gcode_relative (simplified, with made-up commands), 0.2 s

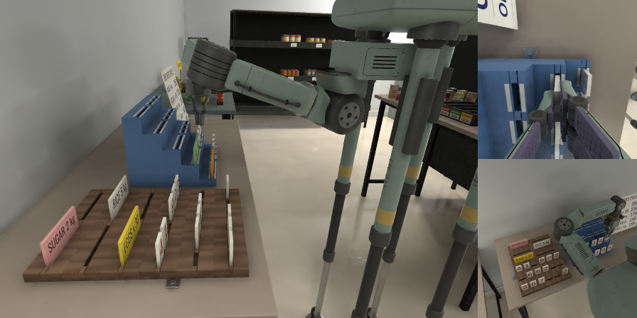R 612 -280 107, 0 0 -100, -100 0 0, 5. Base. Camera 540 790 400, -6 -92 -38, -100 6 3

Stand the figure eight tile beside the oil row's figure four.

G91 G1 X0.1 Y0.1 Z-12.3 A0.0 B0.0 C0.0 S0.0
